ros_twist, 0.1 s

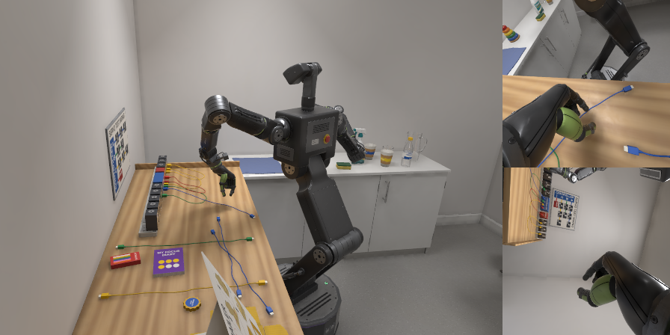R 368 -365 328, 92 27 -27, -15 91 40, 7, tips 15 31 124, 15 63 126, 7 43 74, -10 40 66, -21 39 60. L 145 376 81, -29 22 -93, -1 97 23, 13, tips 15 -27 124, 15 -67 125, 6 -43 74, -10 -40 66, -22 -39 59. Base. Camera -1056 1314 781, 70 -63 -35, -66 -75 3

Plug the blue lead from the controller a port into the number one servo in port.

right_twist: {linear: {x: 0.000, y: 0.000, z: 0.000}, angular: {x: 0.00, y: 0.00, z: 0.00}}
right_gripper: {position: 0.007}
right_thumb: {thumb_x: 0.000, thumb_y: 0.000, thumb_z: 0.000}
right_index: {index_x: 0.000, index_y: 0.000, index_z: 0.000}
right_middle: {middle_x: 0.000, middle_y: 0.000, middle_z: 0.000}
right_ring: {ring_x: 0.000, ring_y: 0.000, ring_z: 0.000}
right_little: {little_x: 0.000, little_y: 0.000, little_z: 0.000}
left_twist: {linear: {x: -0.205, y: -0.065, z: -0.008}, angular: {x: -0.41, y: 0.52, z: -0.08}}
left_gripper: {position: 0.014}
left_thumb: {thumb_x: 0.000, thumb_y: 0.000, thumb_z: 0.000}
left_index: {index_x: 0.000, index_y: 0.000, index_z: 0.000}
left_middle: {middle_x: 0.000, middle_y: 0.000, middle_z: 0.000}
left_ring: {ring_x: 0.000, ring_y: 0.000, ring_z: 0.000}
left_little: {little_x: 0.000, little_y: 0.000, little_z: 0.000}
cmd_vel: {linear: {x: 0.000, y: 0.000}, angular: {z: 0.00}}
